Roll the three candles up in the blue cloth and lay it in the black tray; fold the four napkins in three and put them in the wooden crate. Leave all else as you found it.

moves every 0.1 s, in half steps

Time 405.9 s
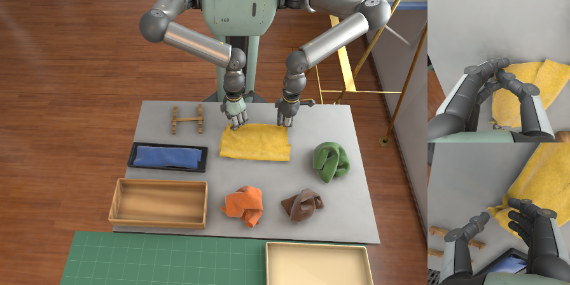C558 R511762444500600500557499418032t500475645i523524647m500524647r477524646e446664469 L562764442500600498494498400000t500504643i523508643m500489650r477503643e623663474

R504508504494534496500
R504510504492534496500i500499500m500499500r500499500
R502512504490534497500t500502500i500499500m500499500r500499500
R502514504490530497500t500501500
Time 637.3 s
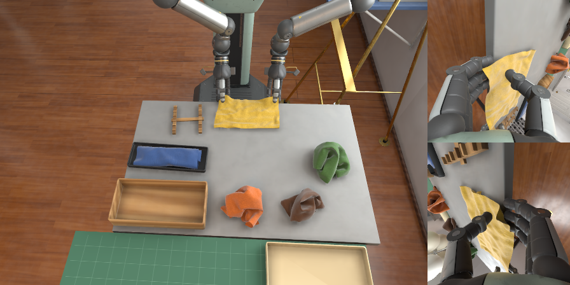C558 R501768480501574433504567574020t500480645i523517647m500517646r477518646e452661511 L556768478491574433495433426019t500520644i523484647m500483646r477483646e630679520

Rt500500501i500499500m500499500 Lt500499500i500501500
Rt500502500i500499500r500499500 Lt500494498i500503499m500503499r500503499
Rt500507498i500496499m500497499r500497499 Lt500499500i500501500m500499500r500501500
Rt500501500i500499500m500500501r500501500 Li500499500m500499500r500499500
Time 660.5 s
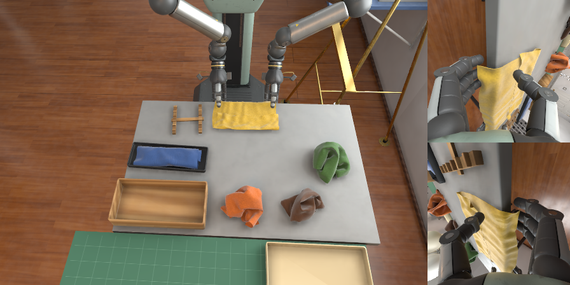C558 R497773478501571430505570571050t500466645i523533647m500533647r477534647e449666510 L554773476491571430495429429050t500534645i523467647m500466647r477466647e627682518

R498486506502500500500t500502500i500498500m500498500e494494502 L498486506t500498500r500502500
R498486506t500504500i500495500m500495500r500495500 L498486506t500496500i500505500m500505500r500505500
R498488508t500505500i500494500m500494500r500494500 L498488506t500496500i500506500m500506500r500506500
R498488508502500500500i500491500m500491500r500492500 L498488508502500500500t500495500i500509500m500508500r500509500
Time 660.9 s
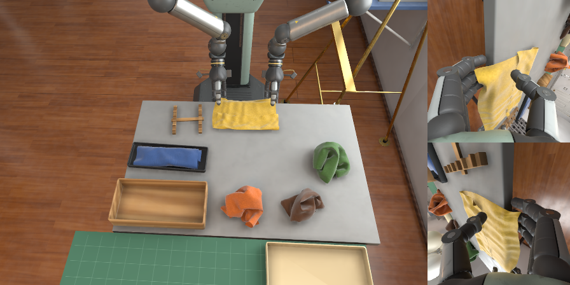C558 R497770479501572431505569572039t500471645i523528647m500528647r477529647e448665510 L554770477491571431495430429040t500529645i523472647m500471647r477472647e627680518

R500488508504500500500t500506500i500494500m500494500 L498486508504500500500t500495500i500506500r500506500
R500490508t500505500i500495500m500494500r500495500 L498488508504500500500t500495500i500505500m500505500r500505500
R500490508504500500500t500505500i500494500m500494500r500495500 L498490508504500500500t500495500i500506500m500505500r500505500
R500492508t500505500m500494500r500495500 L498492508t500495500m500505500r500505500
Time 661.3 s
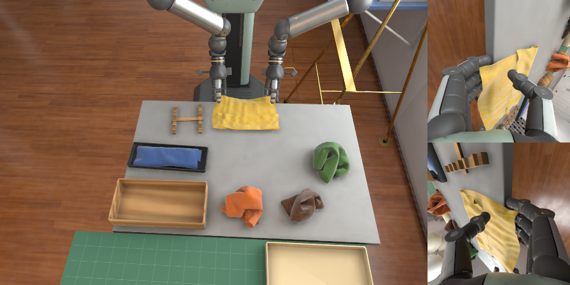C558 R497768480501574433505567574026t500477645i523521647m500520647r477522647e447662511 L554768478490574433495432427028t500524645i523479647m500478647r477479647e627678518

R498494506t500505500i500495500m500495500r500495500 L498492506502498500500t500496500i500505500m500505500r500506500
Rt500501500i500499500m500499500r500499500 Lt500496500m500505500
R498498502t500505498i500496499m500497499r500497499 Lt500498499i500502499m500501499r500502499
Rt500502500i500499500m500499500r500498500 Lt500493498i500504499m500504499r500504499
Rt500504499i500497499m500497499r500498499 Lt500499500i500501500m500501500r500501500
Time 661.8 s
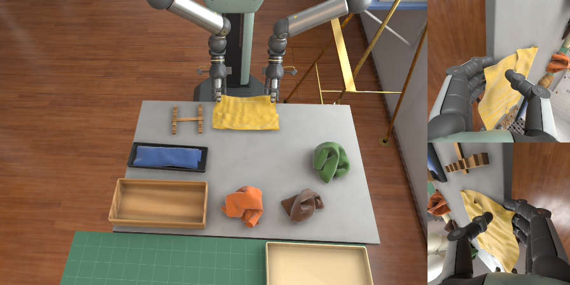C558 R497768480501574433505567574017t500481644i523517646m500516647r477518646e447662511 L554768478491574433496433426017t500518644i523484646m500483646r477484646e626677517

Rt500509497i500495498m500495498r500496498 Lt500498500i500501500m500501500r500501500
Rt500500501i500500501m500501500r500499500 Lt500493498i500504499m500504499r500504499
Rt500502500i500499500m500499500r500499500 Lt500500501i500499500m500500501r500499500
Rt500496502i500503501m500503501r500501501
Lm500498501
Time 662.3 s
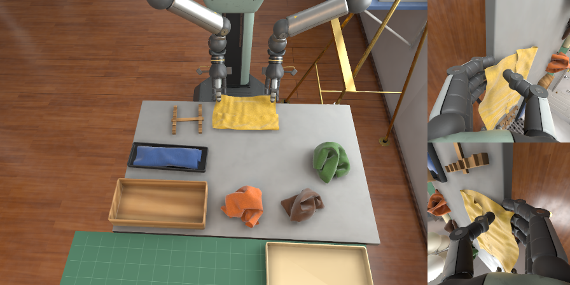C558 R497768480501574433505567574015t500483644i523516646m500516646r477516646e447662511 L554768478491574433495433426015t500517645i523484646m500484647r477484646e626677517

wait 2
R500498504t500502500i500497500m500498500r500499500 Lt500498500i500502500m500504499r500502500
R498500506t500505500i500495500m500496500r500496500 L498500504t500495500i500504500m500506499r500504500
R498500506m500496500 L498500506m500505500
R498500506t500505500i500495500m500496500r500496500 L498500508t500495500i500504500m500504500r500504500
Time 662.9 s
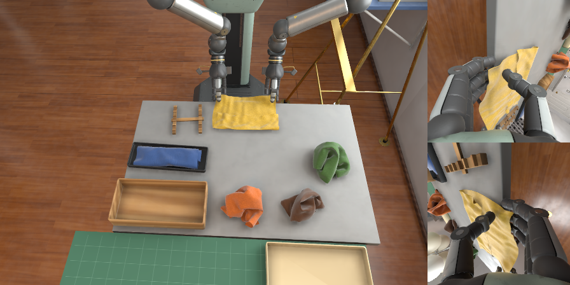C558 R497768481501574433505567574012t500485645i523513647m500514646r477515646e447662511 L554768479491574433496433426010t500515645i523486646m500487646r477486646e626678517

R500500506t500505500i500495500m500496500r500496500 L498500508t500495500i500504500m500504500r500504500
R500500506t500505500i500495500m500496500r500496500 L498500506t500495500i500504500m500505500r500504500
R498500506t500505500i500495500m500496500r500496500 L498500506t500495500i500504500m500505500r500504500
R498500506t500505500i500495500m500495500r500496500 L498500506t500495500i500504500m500505500r500504500
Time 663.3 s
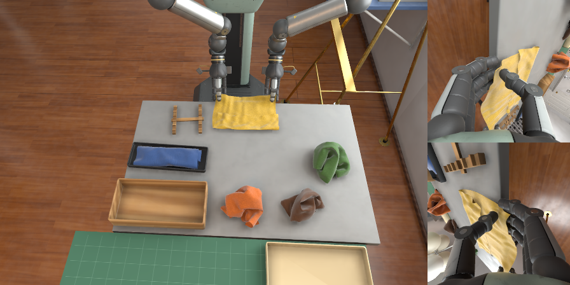C558 R497769482501574433505567574001t500491645i523507647m500509646r477510646e448662511 L554769480491574433496433426000t500510645i523491646m500492647r477491646e626678517

Rt500505500i500495500m500495500r500496500 Lt500495500i500504500m500506500r500504500
R500500504t500506500i500495500m500495500r500496501 Lt500494499i500504500m500507499r500505500
Rt500507499i500495499m500493499r500496500 Lt500498499i500505500m500503499r500505500
Rt500502499i500497500m500497499r500495500 Li500505500r500505500
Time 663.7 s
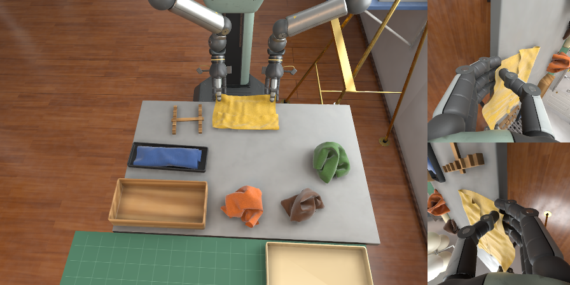C558 R497769482501574433505567574000t500492646i523503647m500509648r477506647e448662511 L554769480491574433496433426000t500509646i523495646m500493648r477495647e626678517

Rt500505498i500499500m500495498r500499500 Lt500496498i500502500m500505498r500502500
Rt500511495i500497499m500492497r500497499 Lt500490496i500501499m500508497r500502499
Rt500517492i500494497m500489495r500495497 Lt500484493i500503497m500511495r500504497
Rt500520489i500492496m500487494r500493496 Lt500481490i500506496m500513494r500506496
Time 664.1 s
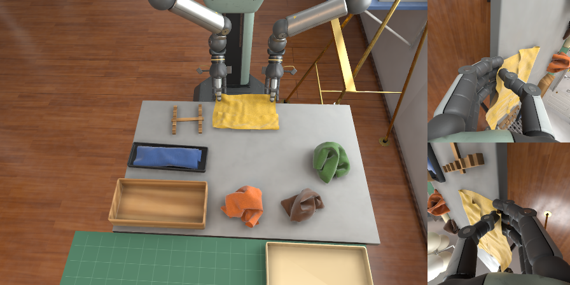C558 R497769482501574433505567574000t500493646i523498646m500510648r477502646e448662511 L554769480491574433495433426000t500508646i523499645m500492648r477500646e626678517

Rt500519490m500486494
Ri500497498 Li500503499r500503499
R498494500502500500500 L500494500502500500500
R498488496506500500500 L500488498506502500500t500484492
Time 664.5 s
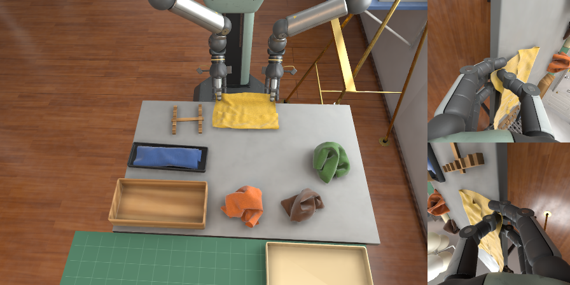C558 R497769482501574433505567574000t500497645i523493642m500511649r477498644e448662511 L554769480491574434495433426000t500506645i523503643m500491648r477502644e626678517

R496480492510500499500 L500482492508502500500
R495474490512500499500 L499476488512500499500
R497470486514500497500 L499472486516500501500
R497468482516498497500 L499468482516500501500
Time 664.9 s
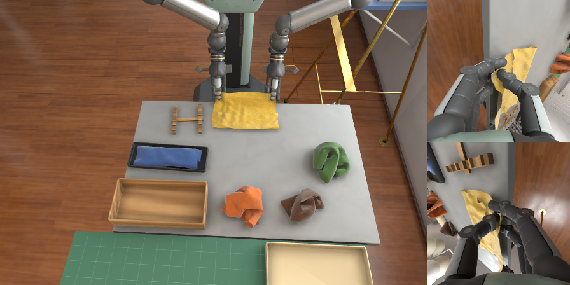C558 R497764480502580440505560580000t500497645i523493642m500511649r477498644e440658514 L554764477490580441495440420000t500505645i523504643m500490648r477502644e628673519

R495466478518498497500 L501470480516500499500
R495470476518500497500 L498472474518500499500
R496476472518500497500 L498478470520500501500e492478500
R496480468518500499500 L498482468518500499500
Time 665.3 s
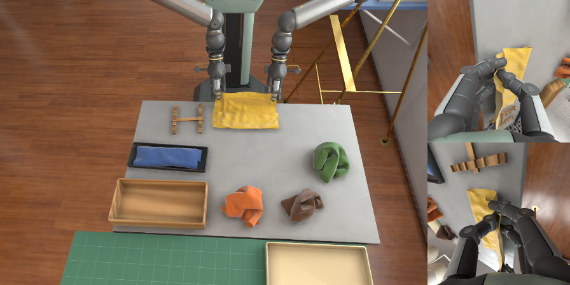C558 R496758474504587451506549587000t500497645i523493642m500511649r477498644e432655517 L553759472490587452494452413000t500505645i523504643m500490648r477502644e628668520

R496482464520500499500e494494504 L498482466518500499500m500516494
R496484464520500499500 L498484464518500499500
R496488464518500499500 L498486464518500499500
R496490466518500499500 L498488464518500499500
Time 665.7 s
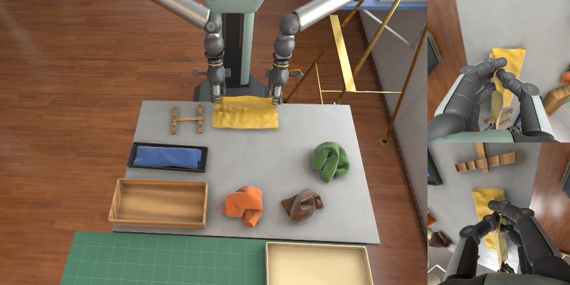C558 R496755466504593464506535593000t500497645i523493642m500512649r477498644e431654517 L553756464491593465494464407000t500505645i523504643m500490649r477502644e623666518

R496494466518500497500 L498494464520500499500
R496500464520500497500 L498500464520500499500
R496506464520500499500 L498504464520500499500
R498510462520502501500 L498508464520498497500
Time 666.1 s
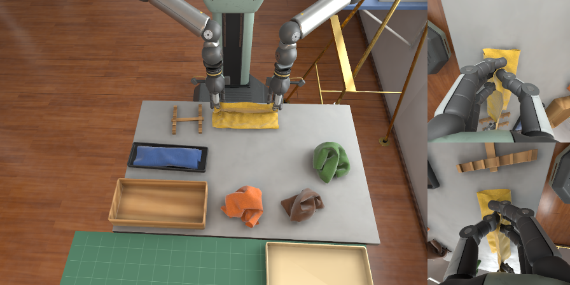C558 R495755458506598479506521598000t500497645i523493642m500512649r477498644e435657515 L552756456491598480493479402000t500504645i523504643m500490649r477502644e616665513

R498512464520502499500 L500510466518498497500
R496514466518500499500 L498512468518500499500
R496516470518500499500 L498516470518500499500
R496522474518500501500 L498520472518500497500
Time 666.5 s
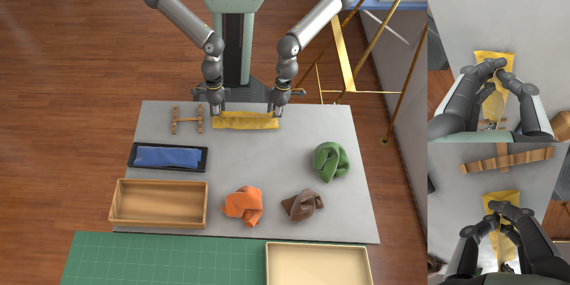C558 R495759451506600494506506600000t500497645i523493642m500512649r477499644e445662511 L552760449493600494493494400000t500504645i523504643m500489649r477502644e604667507

R497524478516500501500 L499522476516500497500
R497522480514500501500 L499522480514500495500
R497518484510500501500 L499516484510500497500
R499512490506500500500 L499512490508500498500
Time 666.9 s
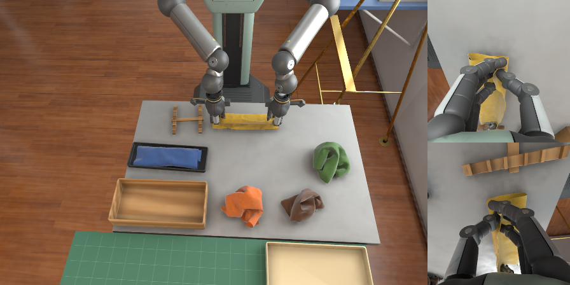C558 R494764446506600505506495600000t500497645i523493642m500512649r477499644e458669509 L552765444495600506493505400000t500504645i523504643m500489649r477502644e591671503

R500506496504500500500 L500506496
hold
hold
hold
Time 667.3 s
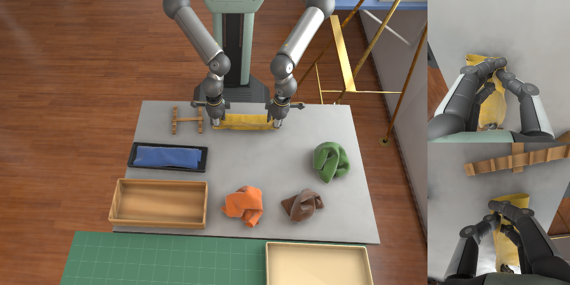C558 R494765445506600507506493600000t500497645i523493642m500512649r477499644e461671508 L552766443496600507493507400000t500504644i523504643m500489649r477502644e588672502

hold
hold
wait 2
R499500510 L500498506500498500500
R499500516 L502500508
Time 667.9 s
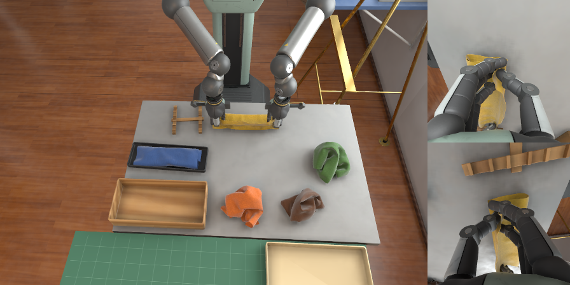C558 R494765446506600507506493600000t500497645i523493642m500512649r477499644e460671508 L552766444496600507494507400000t500504644i523504643m500489649r477502644e588672502

R499500516 L502500508
R499498516500502500500 L500500508
L500500506
R498498506
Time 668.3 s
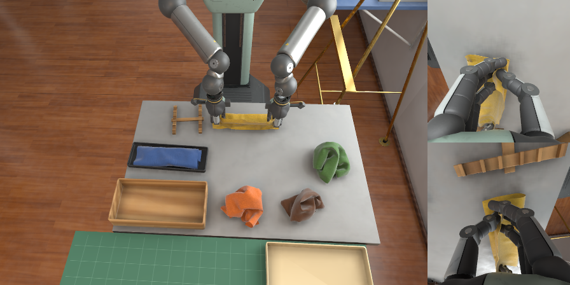C558 R495765448506600507507493600000t500497645i523493642m500512649r477499644e457670508 L552766444496600507494507400000t500504644i523504643m500489649r477502644e589672502

L500498502500498500500
hold
L500498504
hold
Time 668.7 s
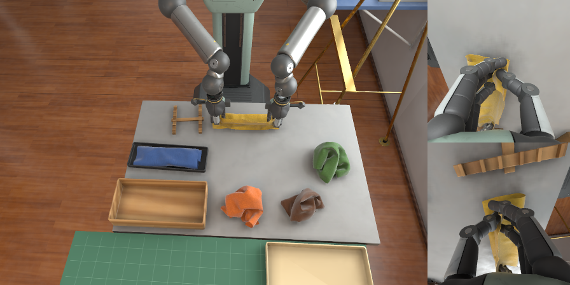C558 R495765448506600507507493600000t500497645i523493642m500512649r477499644e457670508 L552766444495600507495507400000t500504644i523504643m500489649r477502644e589673502

L500498502
R498500500 L500498500
R498500498t500511493i500503501m500486494r500500499 L500498500t500489494i500498501m500514494r500500499
R498498498t500506497i500506503m500488496r500502501 L500498498t500494497i500496502m500511496r500498501
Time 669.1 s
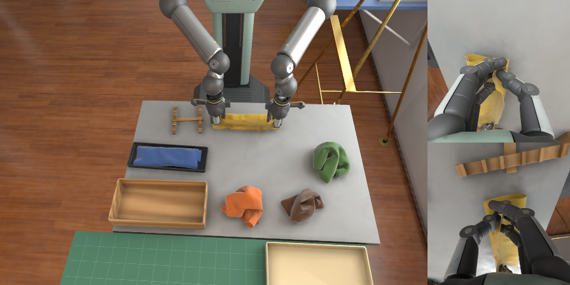C558 R495765447506600507507493600000t500497644i523494643m500512649r477499644e458670508 L552766444495600507495507400000t500504645i523503643m500489649r477501644e589673502

R498496498t500496500i500512504m500494498r500507503 L500498496t500503500i500490503m500504497r500492502
R498498496498498502500i500509504m500492498r500505503 L500496496i500493503m500506498r500494502
R498498496t500493500i500509502m500494497r500507502 L498496496t500505500i500492502m500504497r500492501
R500498496t500496501i500503501m500492497r500502501 L498496496500502498500i500497501m500506497r500498500
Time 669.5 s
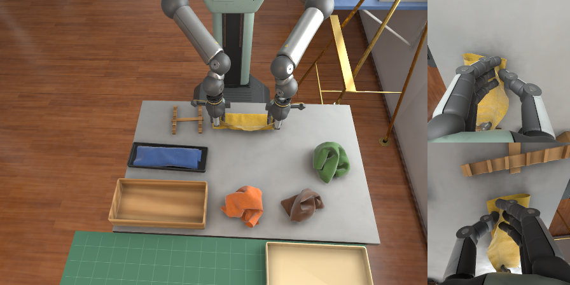C558 R494765446505600506506494600000t500492645i523505647m500509648r477506647e460670508 L552766442496600507495507400000t500508645i523494646m500491648r477493646e587673502

R500498496t500494500i500505500m500497497r500504500 L500498496t500506500i500495500m500501497r500496500
R500498498t500497500i500502500m500497498r500501500 L500496496t500504500i500498500m500501498r500499500
R498498498500500502500t500495500i500505500m500501498r500504500 L498496498t500506500i500496500m500497499r500496500
R498498500t500494500i500507500m500507500r500507500 L498498500t500506500i500493500m500493501r500493500
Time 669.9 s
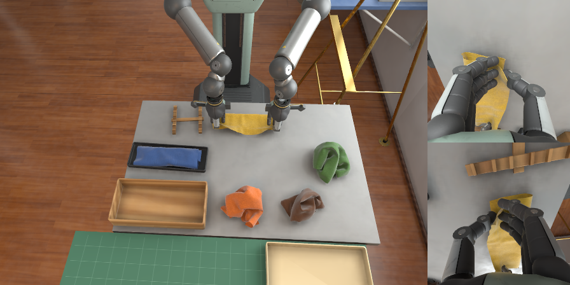C558 R494765445504600506506493600002t500487645i523509647m500507645r477509647e462671508 L552766441496600508494507400005t500514645i523490646m500491645r477491646e584673502

R498498502500500500500t500493500i500510500m500511501r500510500 Lt500508500i500490500m500489501r500490500
R498498502t500491500i500511500m500513501r500511500 Lt500508500i500489500m500488501r500489500
Ri500509500m500510501
Rr500505500 Lt500504500
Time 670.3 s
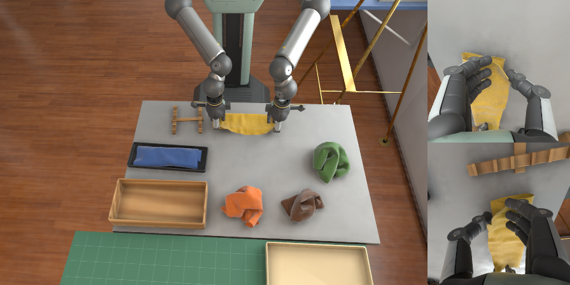C558 R494765444504600507506493600024t500479645i523520647m500520647r477520647e463671508 L552766441496600508494507400025t500522645i523479646m500479646r477480646e584673501

hold
hold
hold
R498498506 L500498504
hold
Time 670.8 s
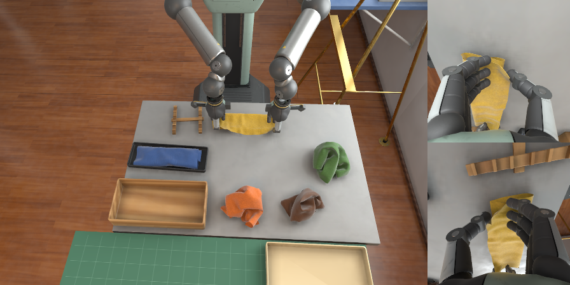C558 R494765445504600507506493600027t500477645i523522647m500521647r477521647e462671508 L552766441496600508494507400027t500523645i523478646m500478647r477478646e584673501

hold
R498498502 L500498502498500498500t500501500i500499500r500499500
R498498498498500500500t500499500i500501500m500501500r500501500 Lt500502500i500498500m500498500r500498500
R498500496t500496500i500504500m500504500r500504500 L498496500496500500500t500504500i500496500m500497500r500496500
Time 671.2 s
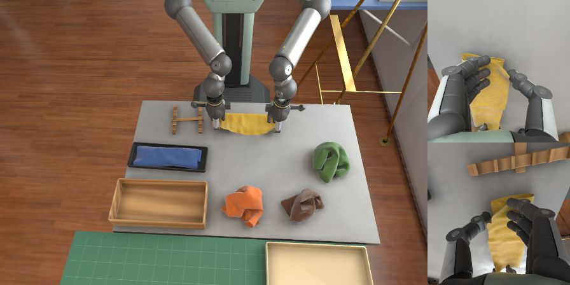C558 R494765444504600506506494600028t500477645i523522647m500522647r477522647e462671508 L552766440497600506494506400029t500524645i523477646m500477647r477477646e584673502

R500500494496500502500t500499500i500501500m500501500r500501500 L498496496496500500500t500502500i500499500m500498500r500498500
R500498492496500502500t500496500i500503500m500504500r500504500 L500496494496500498500t500504500i500496500m500496500r500496500
R499498490494500500500t500499500i500501500m500501500r500501500 L498498494496500498500t500502500i500499500m500498500r500499500
R497500490494500500500t500496500i500504500m500504500r500504500 L498498494494500498500t500505500i500495500m500495500r500496500
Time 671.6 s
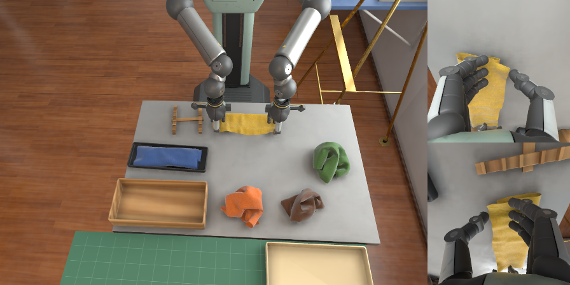C558 R494765441503600503506497600034t500474645i523525647m500525647r477525647e464672508 L552766438498600503494503400036t500527645i523474647m500474647r477474646e585673502

R498500492496500502500t500499500i500501500m500501500r500501500 L498496496494500498500t500502500i500499500m500499500r500499500
R502498494494500502500t500496500i500503500m500504500r500504500 L496496496494500498500t500504500i500496500m500496500r500496500
R506498496490500503500t500493500i500506500m500506500r500506500 L494496498490500499500t500507500i500493500m500494500r500493500
R508496502484500503500t500492500i500508500m500508500r500508500 L488496505484500499500m500494500
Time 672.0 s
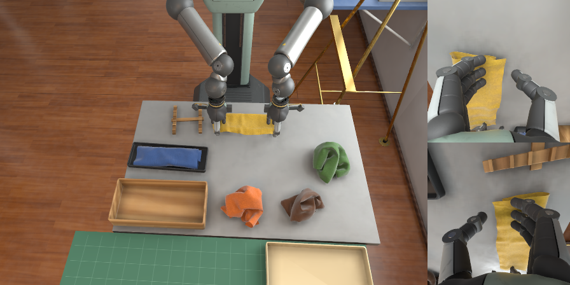C558 R495765439501600497506503600043t500469645i523530647m500530647r477530647e464672508 L551765437499600497494496400046t500533645i523469647m500469647r477469647e586672502

R516494507478500503500 L483494509478500499500
R517494509478500503500 L481496511478500499500
R515498509480500503500 L485498511480500499500
R508504508486500501500 L490506507486500501500m500499500e514500503
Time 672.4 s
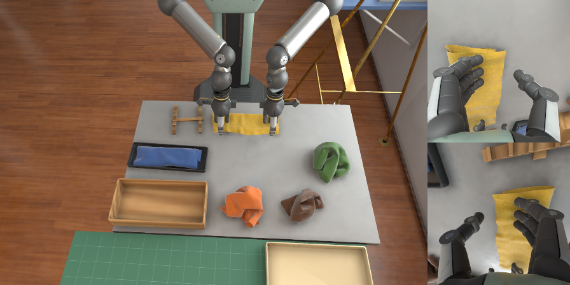C558 R498765440499599483506517598052t500465645i523534647m500534647r477534647e457667509 L548765438499598483494483402052t500536645i523466647m500466647r477466646e595670504

R502508506492500498500 L496508506492500500500e510500503
R498506504 L498506504496500500500
R498502502498500500500
hold
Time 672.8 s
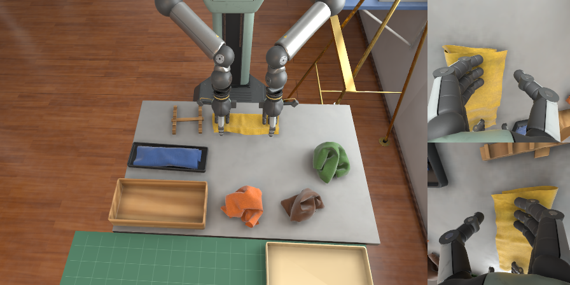C558 R499766440499598479506521598052t500465645i523534647m500534647r477534647e454668509 L547766439499598479494479402052t500536645i523466647m500466647r477466646e597670504

R500498504
hold
R498500502
L500500502
R498502502 L500502502
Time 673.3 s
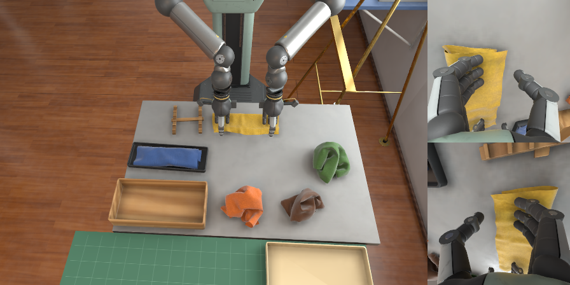C558 R499766440499598479506521598052t500465645i523534647m500534647r477534647e454668509 L547766439499598479494479402052t500536645i523466647m500466647r477466646e597670504

R500502504 L500502504
R500502504 L500502504
R498502502 L498502502
R498502502 L498502502
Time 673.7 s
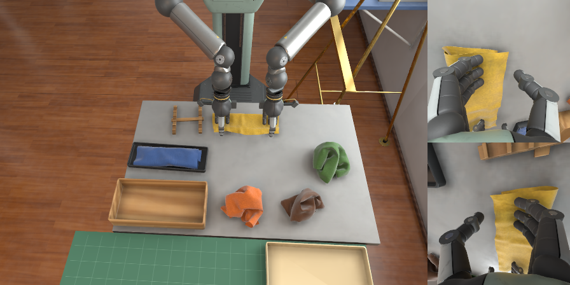C558 R499767440499598479506521598052t500465645i523534647m500534647r477534647e454668509 L547767439499598479494479402052t500536645i523466647m500466647r477466646e597671504

L498502502
hold
Ri500501500
hold
Lr500499500
L500500502
R498502508 L500500508
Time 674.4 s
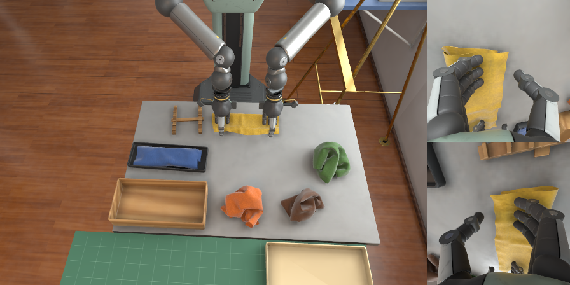C558 R499767440499598479506521598052t500465645i523534646m500534647r477534647e455668509 L547768439499598479494479402052t500536645i523466647m500466647r477466646e597671504

R499502512r500501499 L501500512
R499500516i500502500 L501502516
R501500516m500501500 L501502516i500499500
R501502516r500501500 L499502516m500499500r500498501
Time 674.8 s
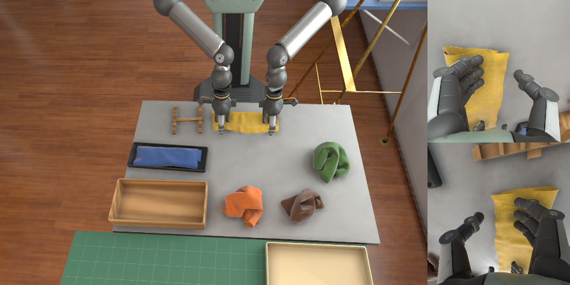C558 R499767443499598479506521598052t500465645i523534646m500534647r477535646e453667509 L547768441499598479494479402052t500536645i523466646m500466646r477466646e598671505

R499502516m500502500 L499502516
R499500516i500503501r500500501 L501502516i500498501
R499500516 L501502516m500498500r500497501
R499502516 L501502516i500498501
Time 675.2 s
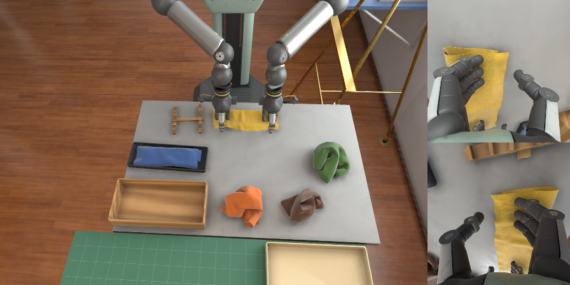C558 R499767446499598479506521598052t500465645i523534646m500534646r477534647e451667509 L547768444499598479494479402052t500536645i523466647m500466646r477467647e600671505

R499502516 L501502516
R499502516 L501504516i500497500r500497500
R499502514 L499504516m500500501
R499502514i500503501 L499502516r500496500
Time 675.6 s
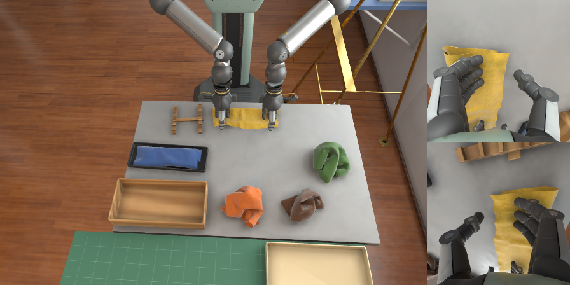C558 R499767448499598479506521598052t500465645i523534646m500535646r477534647e450666510 L548768447499598479494479402053t500536645i523466647m500465646r477467647e602670506

R499502514 L501502516
R499502510i500504501
Rr500502500 Lm500499500r500497501
hold
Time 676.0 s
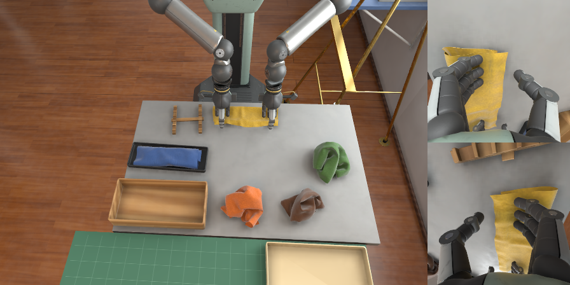C558 R499767450499598479506521598053t500465645i523534647m500535646r477534647e449666510 L548767449499598479494479402052t500536645i523465646m500466647r477465647e603670506

hold
hold
R498502506 L500504506
R499502512i500505500 L499502512
R501500516 L499502516
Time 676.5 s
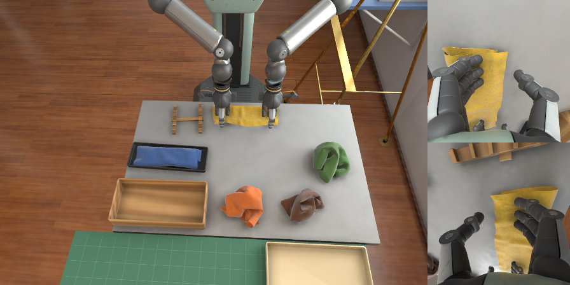C558 R499767452499598479506521598053t500465645i523534646m500535646r477535647e448666510 L548767450499598479494479402052t500536645i523465646m500466647r477466647e604670507

R501502516 L501502518
R499502516i500504501 L501502518m500499500
R499500516 L501502516m500498499
R499502516m500500501 L501502516
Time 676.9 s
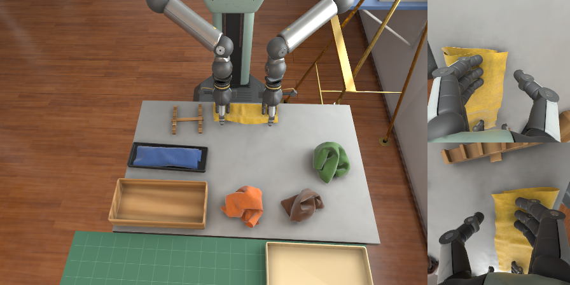C558 R500767455499598479506521598053t500465645i523536647m500535647r477535647e447665510 L548767453499598479494479402053t500536645i523465646m500465646r477466647e605670507

R499502516i500503501m500499500 L501502516i500499501m500499500
R499502516i500503501r500499500 L501502516
R501502516 L499502518m500501501
R501500516 L499502518m500501500r500497500
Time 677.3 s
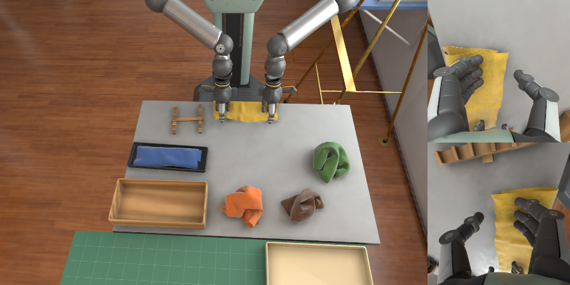C558 R500767457499598479506521598052t500465645i523535647m500534647r477534647e445665511 L548767456499598479494479402053t500536645i523466647m500465647r477465647e607670508

R499500516 L501502516
R499502516 L501502516i500498500
R499502518i500503500 L501502516
R499502516 L501502516
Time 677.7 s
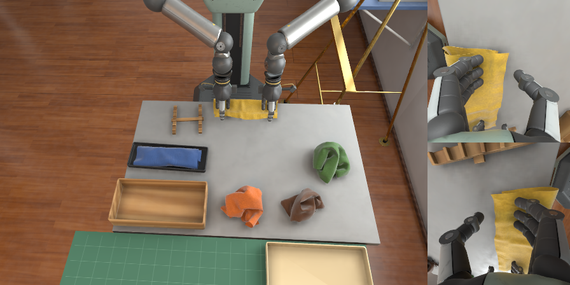C558 R500767460499598479506521598052t500465645i523535647m500534647r477534647e444664511 L548767459499598479494479402053t500536645i523466647m500466646r477465646e608670509

R499502516 L501502516i500497500
R499500516 L501502518
R499500516 L501502518
R499502516 L499502516
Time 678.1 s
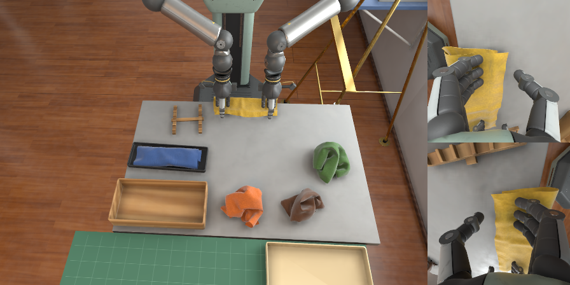C558 R500767464499598479506521598052t500465645i523535646m500534647r477534647e443664511 L549767462499598479494479402053t500536645i523466646m500466646r477465646e610670509

R501502516 L501502516
R501502514i500503501 L501502514
Rr500501500
Ri500503501m500501500
Lr500498501
hold
